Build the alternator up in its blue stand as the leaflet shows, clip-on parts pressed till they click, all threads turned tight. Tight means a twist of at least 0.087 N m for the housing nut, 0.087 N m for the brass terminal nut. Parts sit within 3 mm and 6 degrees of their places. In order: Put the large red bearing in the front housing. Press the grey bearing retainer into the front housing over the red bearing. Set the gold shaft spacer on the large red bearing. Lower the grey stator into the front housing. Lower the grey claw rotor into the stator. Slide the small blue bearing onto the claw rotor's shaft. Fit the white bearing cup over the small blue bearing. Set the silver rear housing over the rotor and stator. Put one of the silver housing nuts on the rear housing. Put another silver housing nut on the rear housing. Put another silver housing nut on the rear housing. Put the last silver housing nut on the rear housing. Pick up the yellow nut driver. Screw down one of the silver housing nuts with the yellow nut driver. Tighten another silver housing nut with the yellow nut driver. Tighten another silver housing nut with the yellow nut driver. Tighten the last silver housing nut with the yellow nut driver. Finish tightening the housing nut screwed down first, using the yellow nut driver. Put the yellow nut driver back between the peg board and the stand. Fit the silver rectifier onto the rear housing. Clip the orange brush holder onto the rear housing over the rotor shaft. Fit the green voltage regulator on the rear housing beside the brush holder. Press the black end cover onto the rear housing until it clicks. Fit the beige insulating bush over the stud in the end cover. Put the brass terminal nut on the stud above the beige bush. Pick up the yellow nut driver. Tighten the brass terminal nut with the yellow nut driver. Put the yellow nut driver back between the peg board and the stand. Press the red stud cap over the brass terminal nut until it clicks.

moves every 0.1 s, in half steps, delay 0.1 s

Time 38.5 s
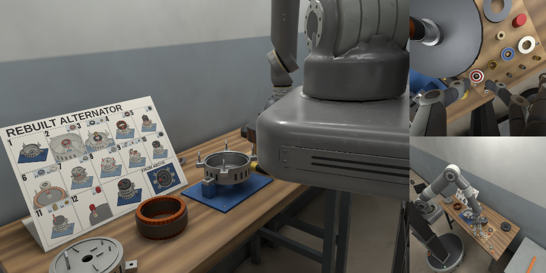C519 R557591486500600500599500511031t500472675i530625657m500526678r470625657e552434441

R499520498
R499526498
R500526500
R500520500
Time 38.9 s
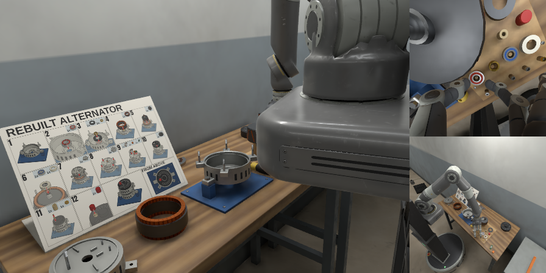C519 R557595486500600500599500511031t500472675i530625657m500526678r470625657e552437444

R500512500
R500506500
R500502500
hold
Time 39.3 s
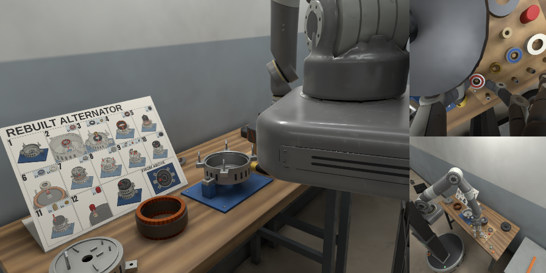C519 R557598486500600500599500511031t500472675i530625657m500526678r470625657e552439446

hold
Rt500499500m500496500
hold
Rm500496500
Rm500496500
Rm500495500
Rm500499499
Rt500503499i500497503m500495498r500497503
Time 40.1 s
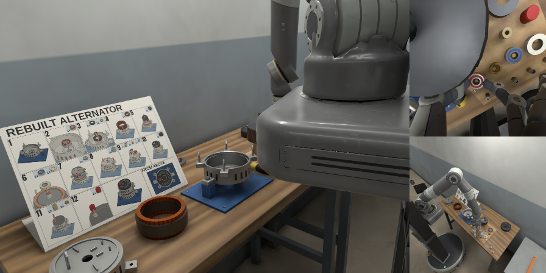C519 R557598486500600500599500511027t500471675i530625657m500521678r470625657e552439446

Rt500504499i500494505m500494498r500494505
Ri500493506r500493506
Rt500504499i500492506m500494498r500492506
Rt500505499i500492506m500494498r500492506
Rt500505499i500492506m500493498r500492506
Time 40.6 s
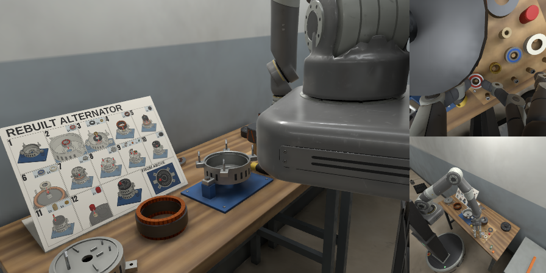C519 R557598486500600500599500511020t500474675i530618662m500517677r470618662e552439446

Rt500505499i500492505r500492505
Ri500492505m500494498r500492505
Ri500492505r500492505
R500500500i500492505r500492505
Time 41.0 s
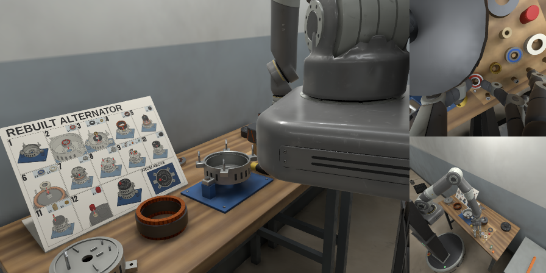C519 R557598486500600500599500511016t500476674i530607670m500516676r470607670e552439446

Ri500492505r500492505
R500498500i500493503r500493503
hold
Ri500497501r500497501
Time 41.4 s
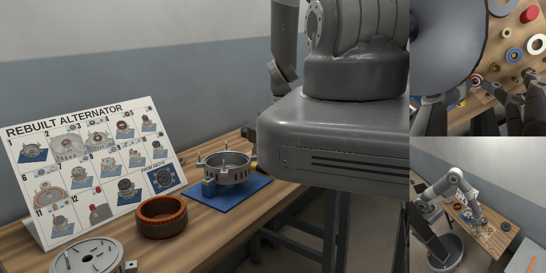C519 R557598486500600500599500511016t500476674i530599675m500516676r470599675e552439446

Ri500498501r500498501
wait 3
R500498500
hold
R499496498
hold
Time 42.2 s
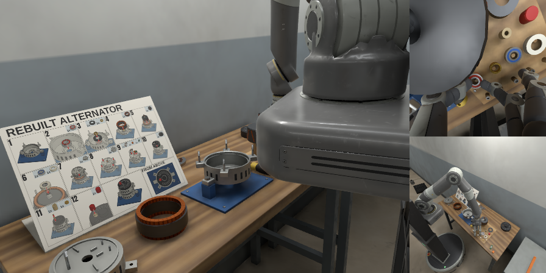C519 R557598486500600500599500511016t500476674i530595676m500516676r470595676e552439445

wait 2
Rt500503499i500502499m500496498r500502499
R500500500t500499500i500514493m500502500r500514493
Rt500496501i500521487m500508501r500521487
Rt500495502i500525483m500511502r500525483
